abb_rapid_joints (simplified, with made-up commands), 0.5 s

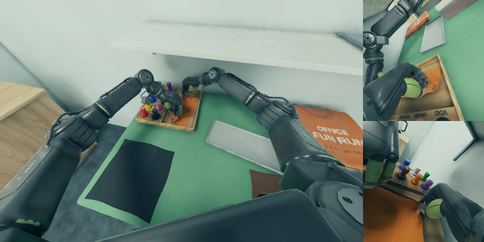R joints 68 34 -64 63 93 -45 -32, 670 -162 46, 19 20 -96, 67 69 27, 0, tips 19 47 122, 20 60 127, 3 50 124, -13 48 122, -28 50 109. L joints 74 7 -70 58 101 -72 -59, 525 -74 46, -1 -7 -100, 20 98 -7, 0, tips 21 -50 121, 23 -63 125, 7 -52 126, -13 -52 122, -28 -53 109. Torso joints 335. Base. Head -12 50. Camera 99 -18 499, 63 -13 -77, -21 -98 0
T_ROB_R: MoveAbsJ [67.9,34.4,-63.6,62.9,93.0,-45.2,-31.9], v10, fine, tool0;
T_ROB_R: g_MoveTo 0.0;
T_ROB_R: Set_thumb [18.6,46.8,122.0];
T_ROB_R: Set_index [20.3,59.6,126.5];
T_ROB_R: Set_middle [3.2,49.7,123.6];
T_ROB_R: Set_ring [-12.8,48.1,121.8];
T_ROB_R: Set_little [-27.8,50.0,109.1];
T_ROB_L: MoveAbsJ [73.8,7.4,-69.9,58.5,101.0,-72.3,-58.7], v10, fine, tool0;
T_ROB_L: g_MoveTo 0.0;
T_ROB_L: Set_thumb [20.5,-49.5,120.5];
T_ROB_L: Set_index [23.2,-63.1,125.2];
T_ROB_L: Set_middle [6.9,-51.5,126.2];
T_ROB_L: Set_ring [-12.5,-51.6,121.9];
T_ROB_L: Set_little [-27.9,-53.0,109.2];
Set_torso [334.9];
Set_base [0.0,0.0,0.0];
Set_head [-12.1,50.0];

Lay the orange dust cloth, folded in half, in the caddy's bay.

T_ROB_R: MoveAbsJ [68.3,30.2,-62.9,55.5,94.5,-46.7,-37.6], v60, fine, tool0;
T_ROB_R: Set_thumb [19.7,74.8,105.6];
T_ROB_R: Set_index [19.6,34.4,115.5];
T_ROB_R: Set_middle [4.4,43.0,119.7];
T_ROB_R: Set_ring [-12.8,48.0,121.8];
T_ROB_R: Set_little [-27.7,50.0,109.1];
T_ROB_L: MoveAbsJ [74.3,5.0,-70.9,52.9,100.2,-74.0,-62.2], v50, fine, tool0;
T_ROB_L: Set_thumb [19.6,-74.5,105.4];
T_ROB_L: Set_index [20.3,-44.0,118.0];
T_ROB_L: Set_middle [4.8,-40.2,119.7];
T_ROB_L: Set_ring [-12.4,-50.8,121.6];
T_ROB_L: Set_little [-27.8,-53.0,109.2];
